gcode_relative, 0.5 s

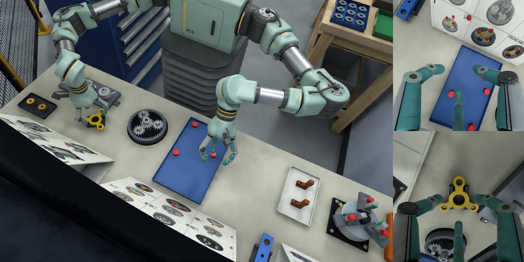R 527 -253 65, 0 0 -100, -100 -9 0, 70, tips 0 -43 147, 37 21 147, -37 22 147. L 511 261 152, 47 10 -87, 74 -59 33, 62, tips 0 39 146, 33 -20 147, -33 -20 146. Base. Camera 886 322 896, -50 -18 -85, -44 89 7

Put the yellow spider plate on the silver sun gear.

T1 G91 G1 X-0.4 Y1.4 Z-6.3 A0.0 B0.0 C0.0 S70.4
T2 G91 G1 X9.7 Y43.3 Z4.9 A0.9 B-4.3 C-0.1 S62.1
